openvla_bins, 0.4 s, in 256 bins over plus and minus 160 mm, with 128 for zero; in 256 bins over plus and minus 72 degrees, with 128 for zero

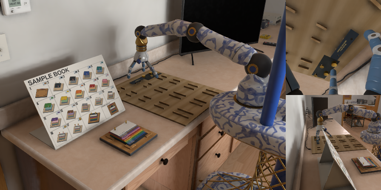R -8 -121 1715, 0 89 45, -77 -28 56, 142, tips 0 -112 126, 68 39 147, -68 39 147. Base. Camera 1492, 1 -89 -45

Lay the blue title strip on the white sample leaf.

127 136 132 128 128 128 255 128 128 128 128 128 128 128 128 128 128 128 128
